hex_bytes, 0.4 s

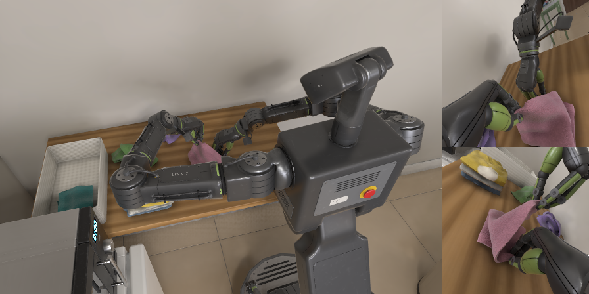R -24 946 900, -9 100 -3, -99 -9 12, 2, tips 15 45 124, 21 65 125, 4 59 126, -12 55 122, -28 57 109. L -115 846 885, 12 99 12, -66 17 -73, 0, tips 15 -38 125, 19 -53 126, 3 -49 126, -13 -48 122, -28 -49 109. Base. Camera 1863, -2 71 71, 100 3 0

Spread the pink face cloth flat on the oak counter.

7FD7F57C47FA80B80EFF78008008008008008008008008008008008008008008007FE7F97DD8017FF7F2FFF800800800800800800800800800800800800800800800800800800
